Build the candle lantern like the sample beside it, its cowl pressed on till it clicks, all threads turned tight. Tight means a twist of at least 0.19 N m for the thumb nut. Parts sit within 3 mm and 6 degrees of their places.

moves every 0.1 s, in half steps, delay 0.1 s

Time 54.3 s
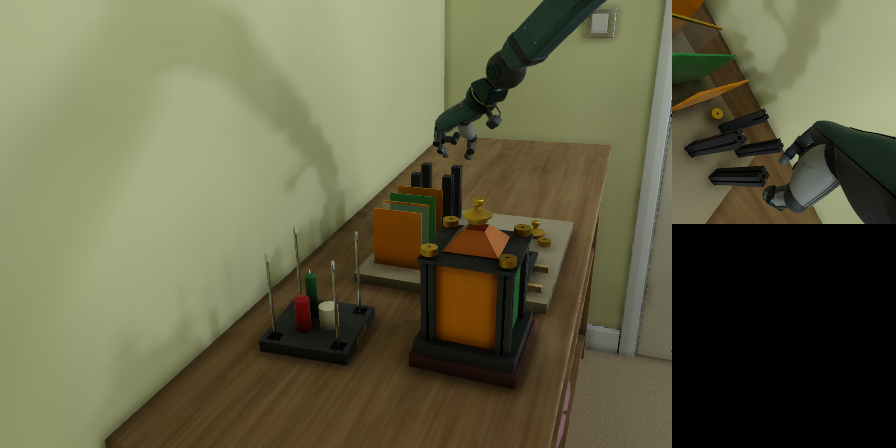C523 R561605581517592536410500543021t515522624i515572625m506544574e622502496

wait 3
R502514499
R502528499
R502532499
R500526500500500500500
R500524500
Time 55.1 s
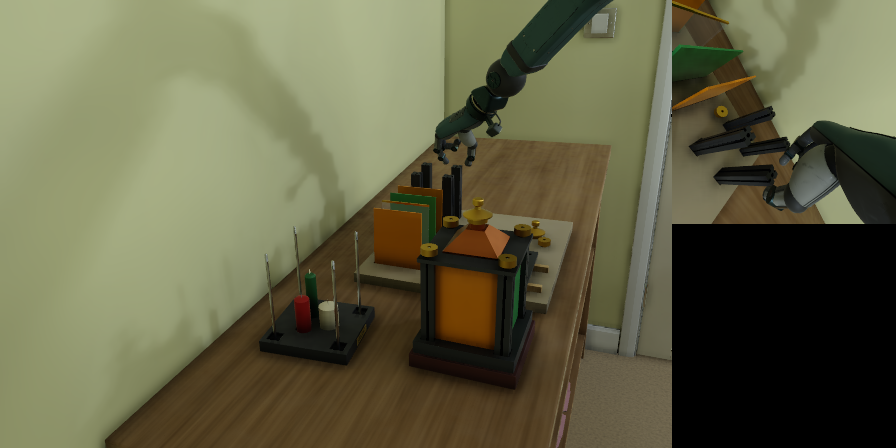C523 R562610581517592536410500543021t515522624i515572625m506544574e621505498

R500522500
hold
R500504500
hold
Rt500512500i500489500
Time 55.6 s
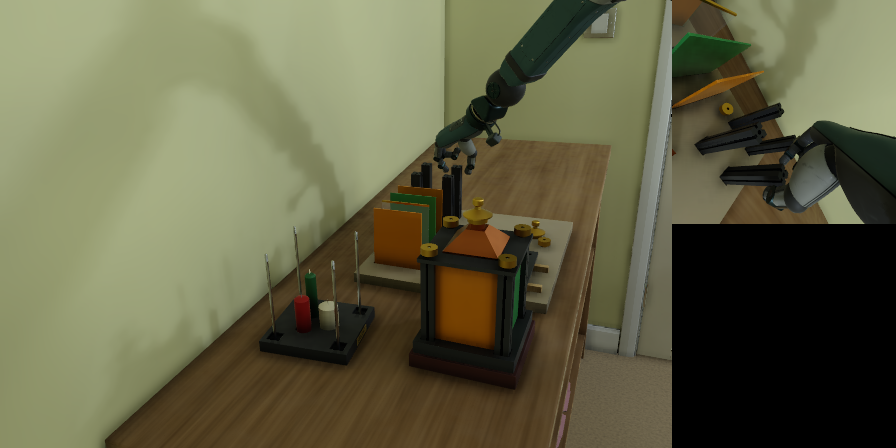C523 R562613581517592536410500543021t515522624i515572625m506544574e620506499

hold
Rt500512500i501489500
Rt500502499i500498499
Rt501505498i501494498m500500498
Rt501510496i502490496m500500497
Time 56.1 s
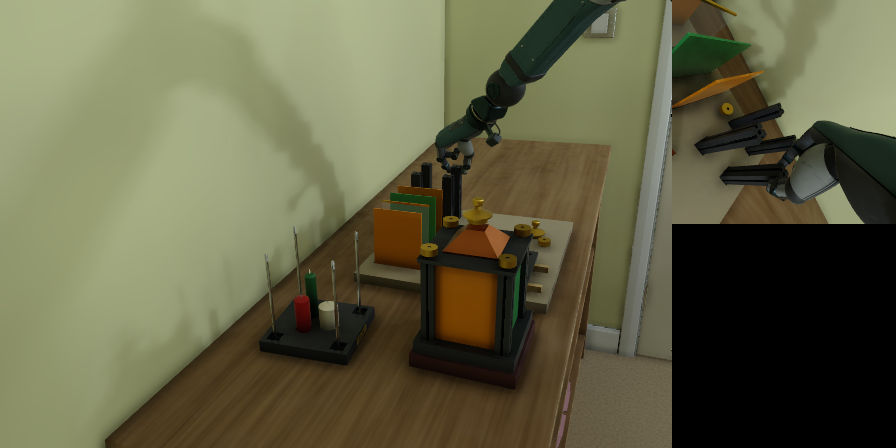C523 R562613581517592536410500543007t515531624i515563625m506544574e620506499

Rt501512496i502489496
Rm500500497
Ri501489497m500500497
Rm500500497
Rm500500497
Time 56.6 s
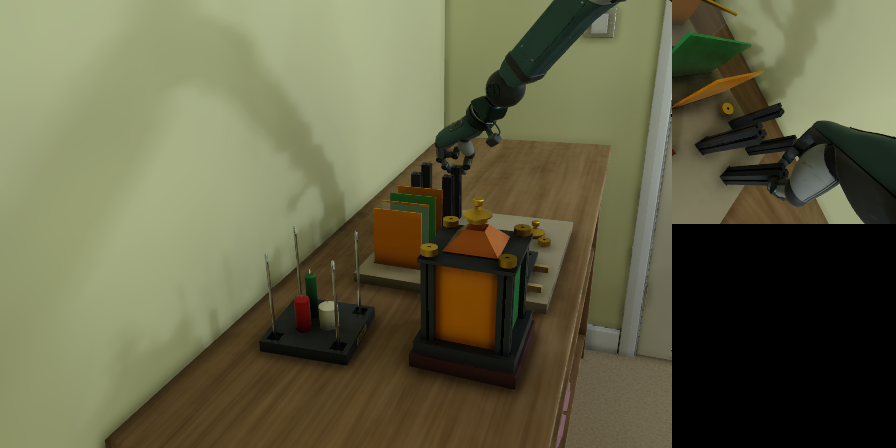C523 R562614581517592536410500543006t516532624i516562625m506544569e620506499

R500484500
R500456500m500500497
R500430500
R500412497m500500497
R498406497
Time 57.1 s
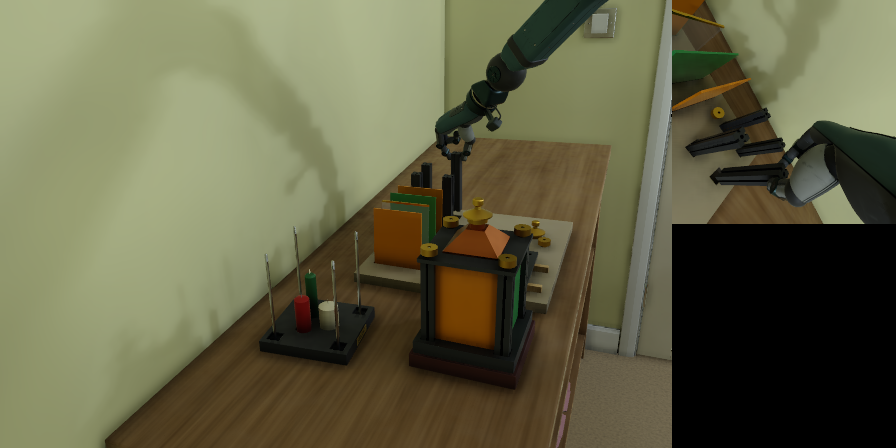C523 R562601581517592536410500543006t516532624i515562625m506544565e623500495

R495406494
R486410485500496500500m500501498
R474416472500494500500
R458428454500490500500
R441444436499486498500
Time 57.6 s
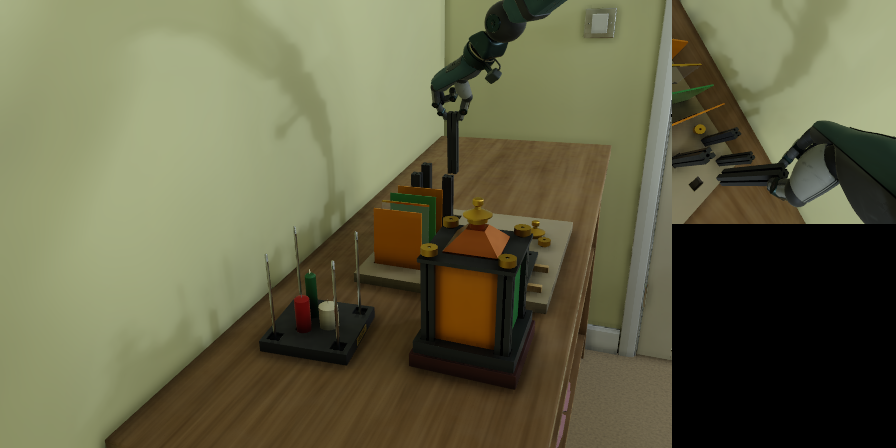C523 R556579575515592537408500539006t516532624i515562625m507545563e626491486

R430462425499482498500
R425480421500482500500
R423490418500482500500
R423492415500480500500
R422492414500480500500
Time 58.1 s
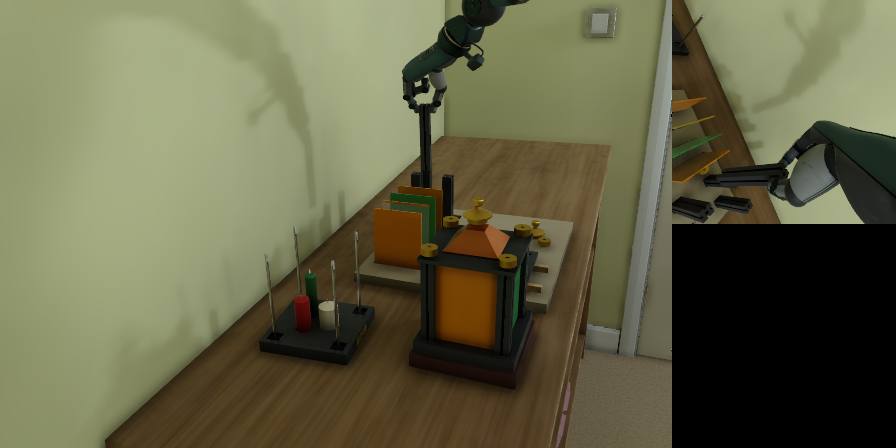C523 R537573555510592539403500523006t516532624i515562625m507545562e622488478

R422492414500480500500
R420492415498482501500
R420492415498482501500
R422492414500482500500
R422492414500480500500
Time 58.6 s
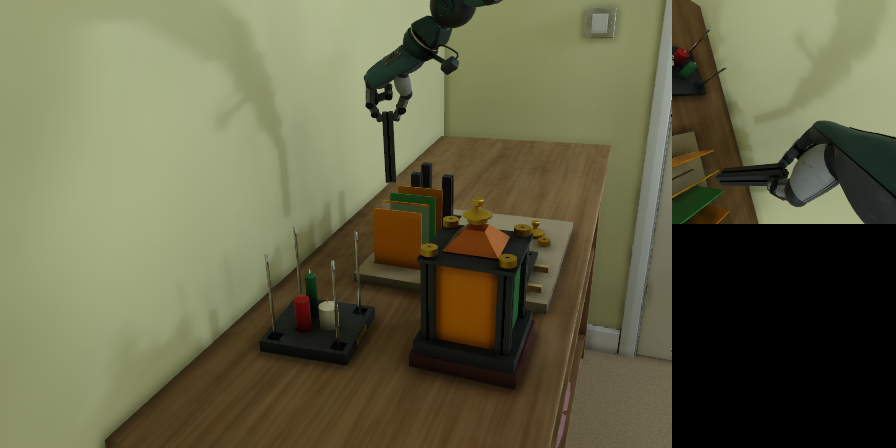C523 R517571533503592540400501506006t516532624i515562625m507545562e615490471

R422492414500482500500
R423492415500482500500
R423492415500482500500
R423492415500482500500
R423492415500484503500
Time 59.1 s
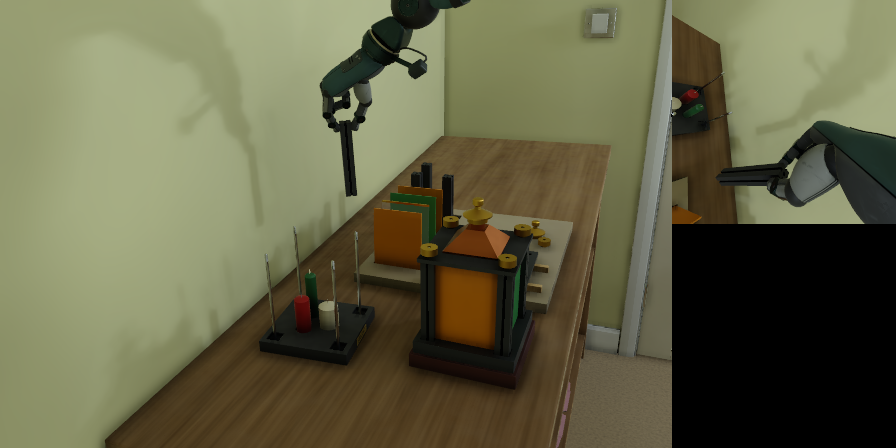C523 R497569512497592540401501489006t516532624i515562625m507545562e606495466

R425492419500484503500
R433492425500486500500
R441492436500488500500
R455496451500492500500
R468502464501494502500
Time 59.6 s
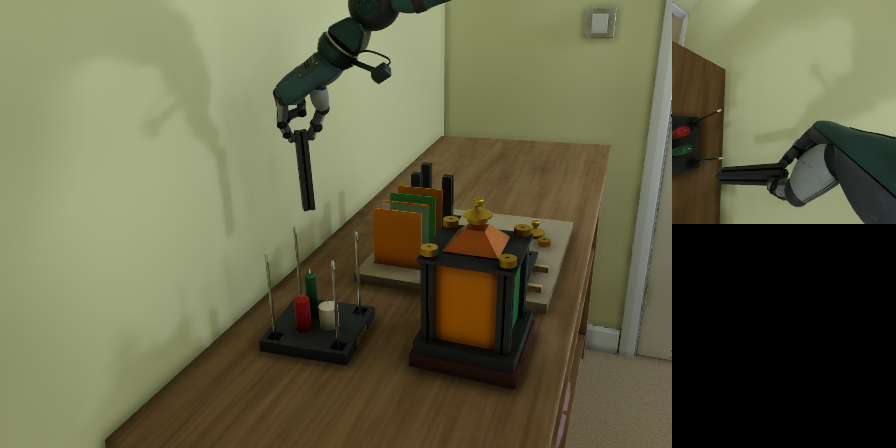C523 R480567494492592539403501477006t516532624i515562625m507545562e597503461

R479510476501496502500
R488518484
R494518492
R500508497500500500500
R502500499
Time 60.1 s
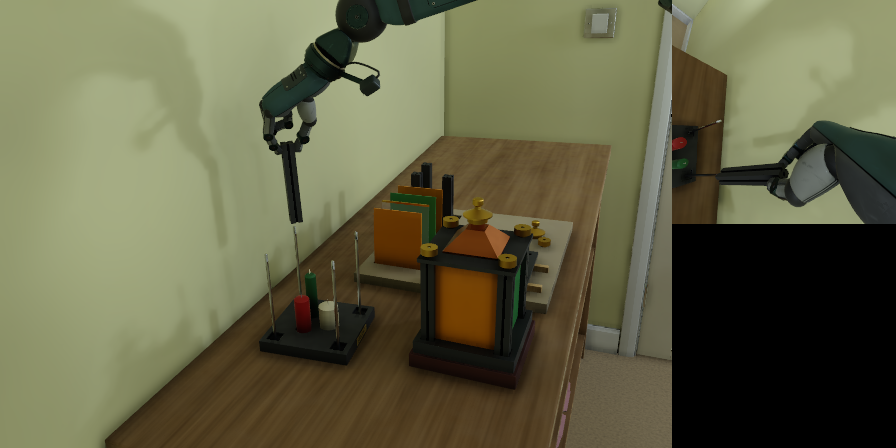C523 R477571491491592539403501475006t516532624i515562625m507545562e594506460

R500498500
hold
hold
hold
hold
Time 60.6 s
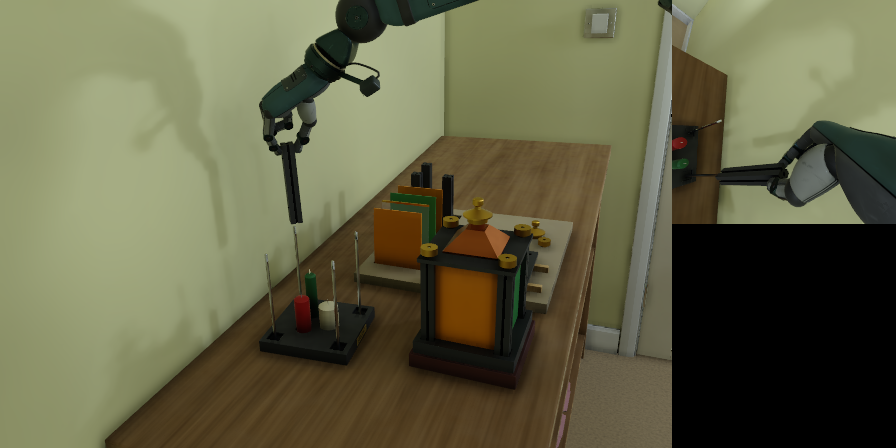C523 R477571491491592539403501475006t516532624i515562625m507545562e594506460

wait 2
R500500500
R500504500500502503500
R498508501499502506500
R501510502
R501510502
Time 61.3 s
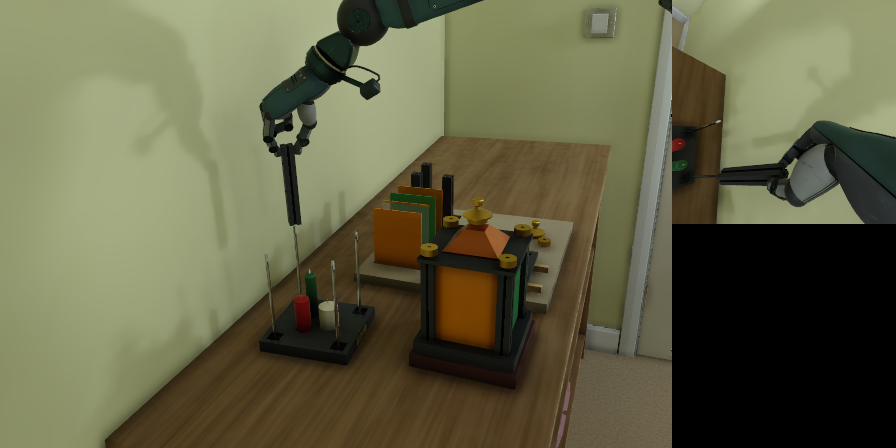C523 R477572491489591539403498476006t516532624i515562625m507545562e594506460

R500510500
R500510500
R500510500
R500510500
R500510500
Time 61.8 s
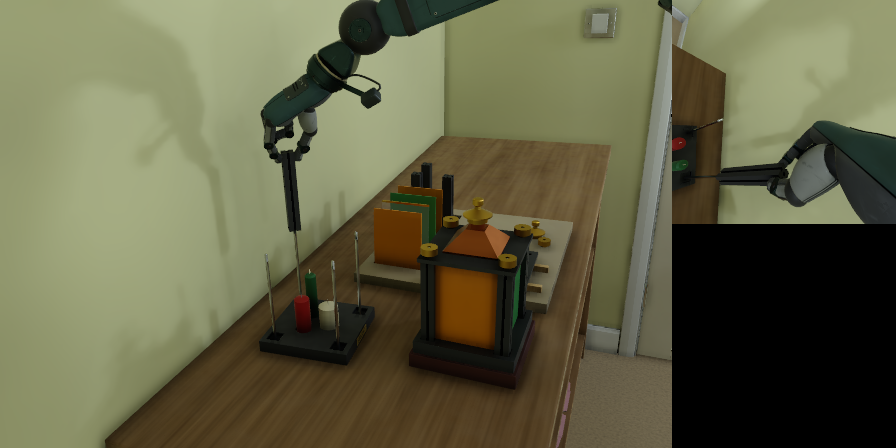C523 R477575491489591539403498476006t516532624i515562625m507545562e594506460

R500508500
hold
hold
hold
R500522500497504500500
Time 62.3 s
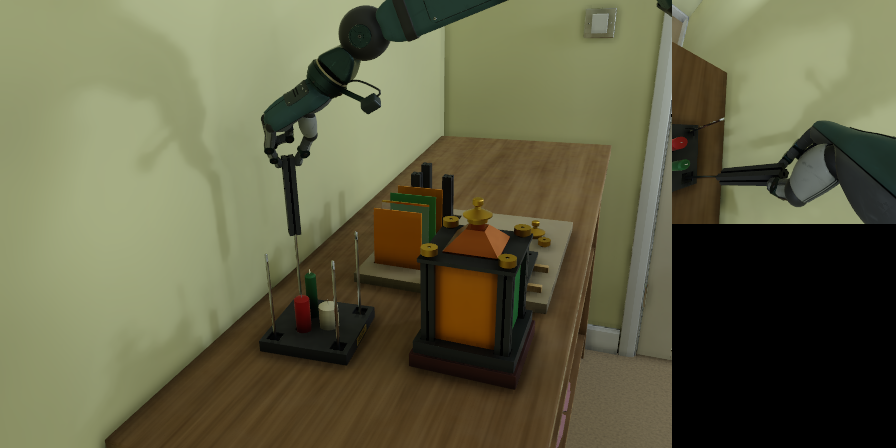C523 R477576491489591539403498476006t516532624i515562625m507545562e594507460

R500544500492508499500
R498554501485516497500
R497548502479522496500
R498548504478526497500
R498548504476528498500
